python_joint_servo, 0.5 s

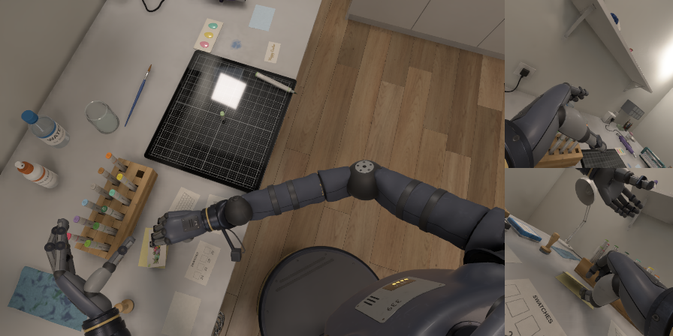R joints 56 -13 -91 61 -155 -2 -148, 440 374 30, 14 70 -71, 14 69 71, 12, tips 15 28 124, 16 66 125, 7 43 73, -10 41 65, -22 40 58. L joints -18 33 47 130 71 -36 57, 453 424 286, 78 -62 -9, -62 -74 -28, 96, tips 15 12 123, 21 -106 124, 4 -106 125, -13 -107 122, -28 -104 102. Torso joints 592. Camera 264 215 881, 28 -16 -95, -45 -89 2
right.servo_j([0.981, -0.232, -1.596, 1.069, -2.697, -0.036, -2.579])
right.gripper.move(0.012)
right.move_thumb(0.015, 0.028, 0.124)
right.move_index(0.016, 0.066, 0.125)
right.move_middle(0.007, 0.043, 0.073)
right.move_ring(-0.010, 0.041, 0.065)
right.move_little(-0.022, 0.040, 0.058)
left.servo_j([-0.315, 0.567, 0.829, 2.267, 1.235, -0.636, 0.995])
left.gripper.move(0.096)
left.move_thumb(0.015, 0.012, 0.123)
left.move_index(0.021, -0.106, 0.124)
left.move_middle(0.004, -0.106, 0.125)
left.move_ring(-0.013, -0.107, 0.122)
left.move_little(-0.028, -0.104, 0.102)
torso.move(0.592)

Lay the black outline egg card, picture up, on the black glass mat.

right.servo_j([1.005, -0.275, -1.621, 0.996, -2.681, -0.071, -2.558])
right.move_index(0.016, 0.067, 0.125)
right.move_middle(0.007, 0.043, 0.074)
right.move_ring(-0.010, 0.040, 0.066)
right.move_little(-0.021, 0.039, 0.059)
left.servo_j([-0.315, 0.567, 0.829, 2.268, 1.234, -0.636, 0.996])
